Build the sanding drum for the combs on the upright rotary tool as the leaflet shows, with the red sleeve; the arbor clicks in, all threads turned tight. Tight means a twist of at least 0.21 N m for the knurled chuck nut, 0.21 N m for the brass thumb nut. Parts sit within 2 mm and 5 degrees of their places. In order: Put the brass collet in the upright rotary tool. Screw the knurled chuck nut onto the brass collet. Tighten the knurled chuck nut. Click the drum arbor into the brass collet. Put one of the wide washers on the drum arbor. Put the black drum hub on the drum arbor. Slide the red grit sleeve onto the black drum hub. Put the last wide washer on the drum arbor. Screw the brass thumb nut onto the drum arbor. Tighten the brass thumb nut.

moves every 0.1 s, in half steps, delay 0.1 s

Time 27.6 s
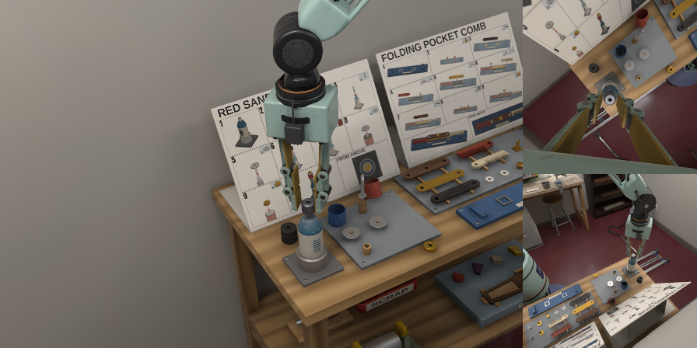C536 R501707509500600500598500481037e589544505

R500500500501416499500
R500500500500416500500
R500500500500416500500
R500500500500418500500
R500500500500418500500
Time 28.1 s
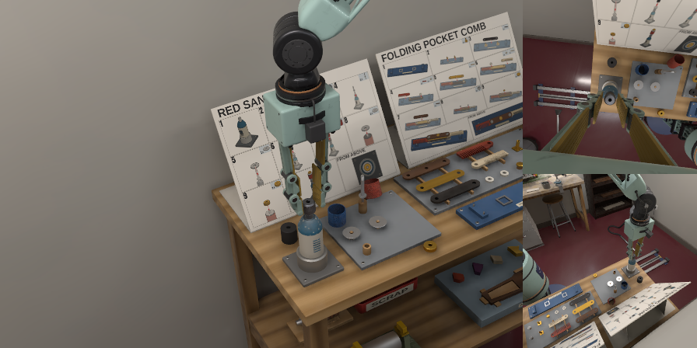C536 R501707509500600500584500554037e589544505

R500500500500416500500
R500500500500416500500
R500500500501416499500
R500500500501416499500
R500500500500416500500
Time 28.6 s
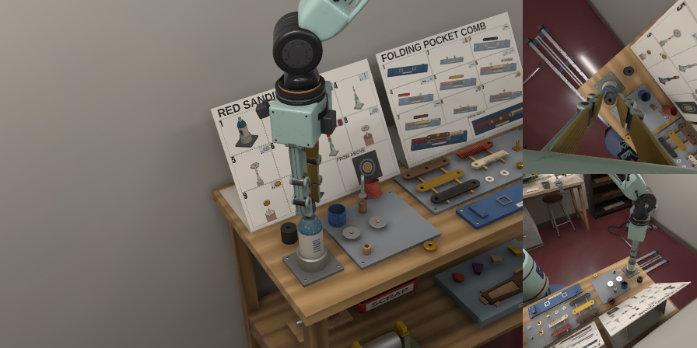C536 R501707509500600501524500597037e589544505

R500500500500416500500
R500500500500416500500
R500500500500416500500
R500500500500418500500
R500500500500418500500
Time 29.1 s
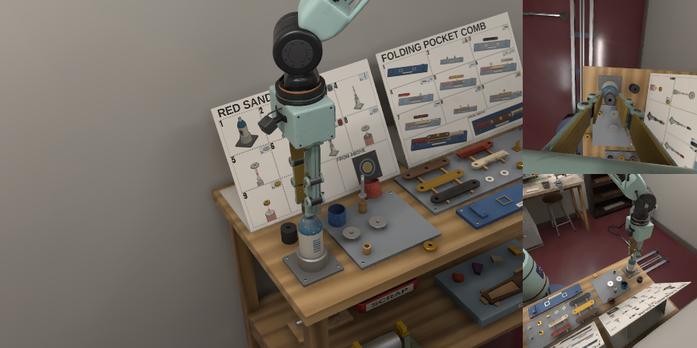C536 R501707509500600500451500587037e589544505

R500500500501416499500
R500500500501416499500
R500500500500416500500
R500500500500416500500
R500500500500416500500
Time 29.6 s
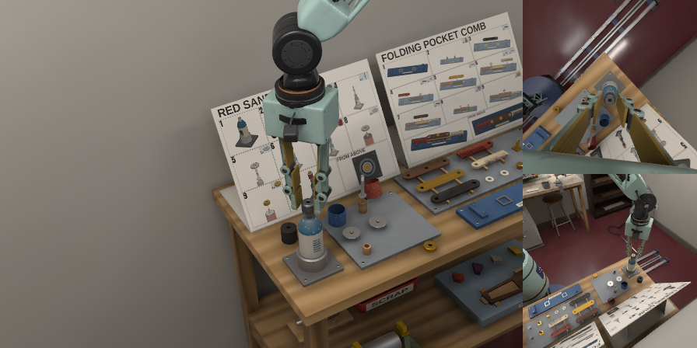C536 R501707509500600500404500530037e589544505

R500500500500416500500
R500500500500416500500
R500500500500416500500
R500500500500416500500
R500500500500416500500
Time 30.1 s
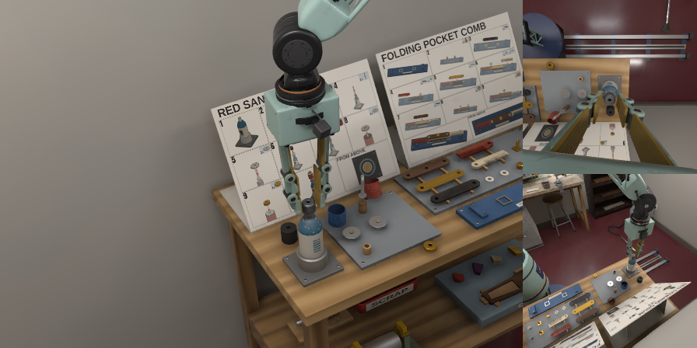C536 R501707509500600500410500455037e589544505

R500500500500418500500
R500500500500418500500
R500500500500416500500
R500500500500422500480
R500500500500450500500
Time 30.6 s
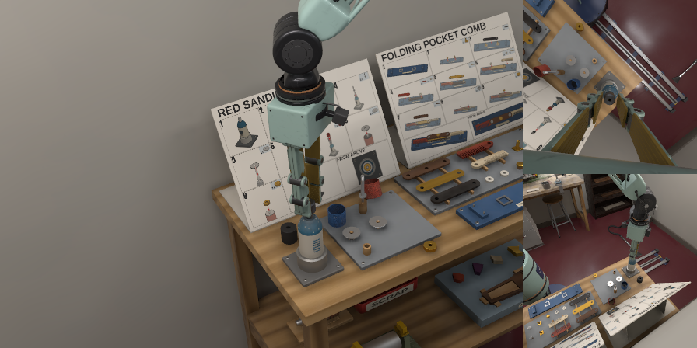C536 R501707509500600500464500407037e589544505

hold
R500500500500498500500
hold
hold
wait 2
R500500500500534500500
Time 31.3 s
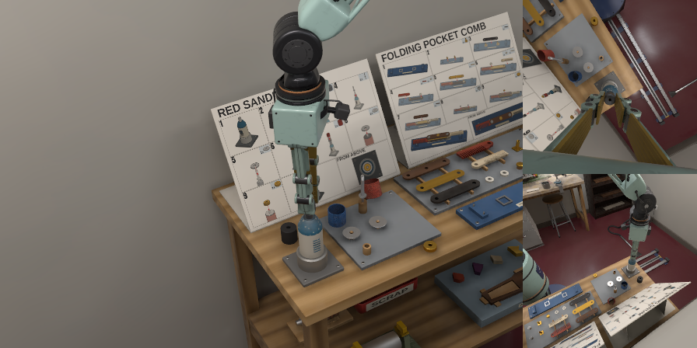C536 R501707509500600500472500404026e589544505

R500500500500568500500
R499500499500584500500
R499500499500584500500
R499500499500584500500
R500500500500584500500
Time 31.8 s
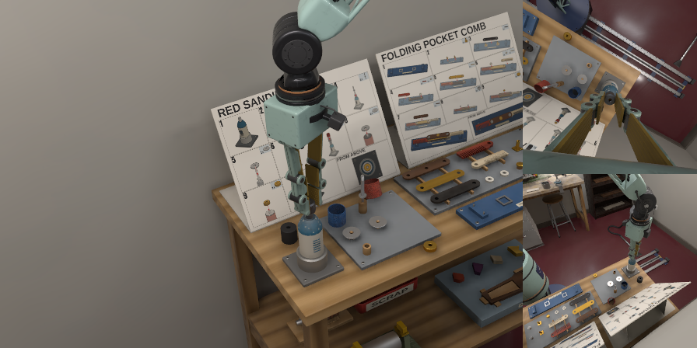C536 R501708509500600500422500437026e589544505

R500500500500584500500
R500498500500584500500
R499498499500584500500
R499498499500584500500
R499498499500584500500
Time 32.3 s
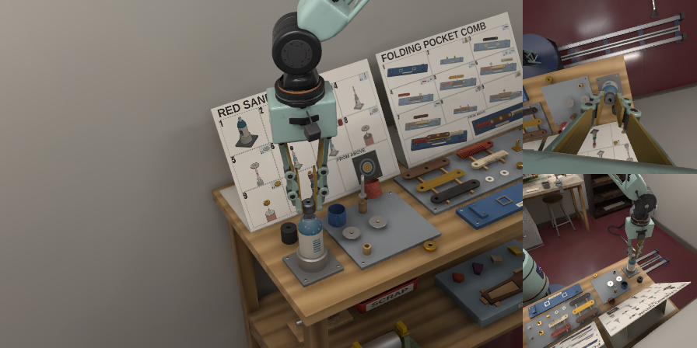C536 R501708509500600500400500508026e589544505

R500498500500584500500
R500498500500584500500
R500498500500584500500
R499498499500584500500
R499498499500584500500
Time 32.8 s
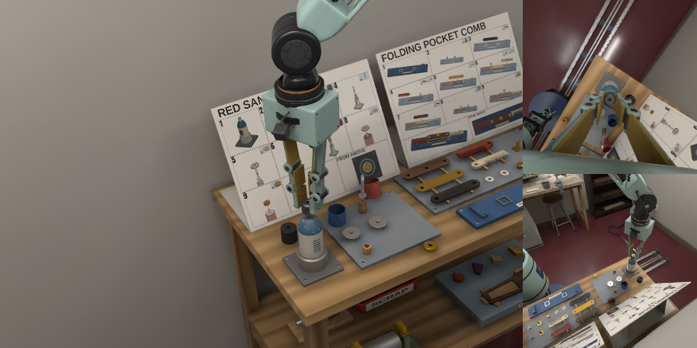C536 R501708509501600500433500575026e588544505

R500498500501584501500
R500498500501584501500
R500498500500584500500
R499498499500582500500
R499498499500584500500
